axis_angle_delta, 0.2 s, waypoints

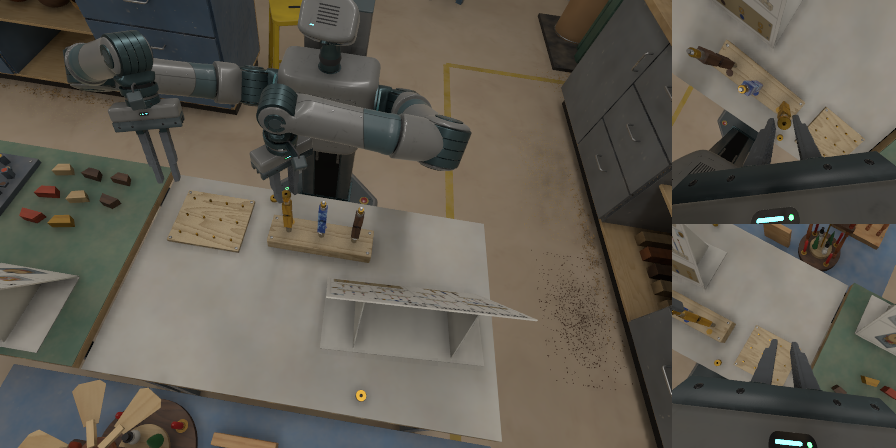R 533 -302 1089, 37 13 -92, 34 -94 0, 25. L 493 -39 1039, 0 0 -100, 73 -69 0, 33. Base. Camera 998 111 1756, -52 -2 -85, -15 99 7

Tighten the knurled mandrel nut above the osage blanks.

right position: 0.0 0.0 0.0
left position: 0.1 0.0 0.8; rotation: 0.01 0.01 1.00 5.0
base: 0.0 0.0 0.0
